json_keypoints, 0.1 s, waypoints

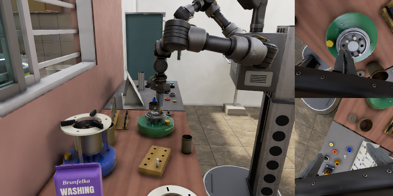R 500 -132 352, 0 0 -100, 62 79 0, 110. L 508 211 160, -1 0 -100, 77 -64 -1, 5. Base. Camera 300 1251 542, 24 -92 -31, -97 -26 0
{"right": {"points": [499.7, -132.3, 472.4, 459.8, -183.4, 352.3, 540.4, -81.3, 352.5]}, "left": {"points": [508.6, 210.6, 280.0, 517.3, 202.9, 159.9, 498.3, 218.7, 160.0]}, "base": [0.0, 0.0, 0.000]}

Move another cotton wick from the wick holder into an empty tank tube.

{"right": {"points": [500.0, -133.1, 472.4, 460.2, -184.1, 352.2, 540.8, -82.1, 352.5]}, "left": {"points": [508.1, 210.5, 276.5, 515.1, 204.3, 156.4, 499.7, 217.1, 156.5]}}
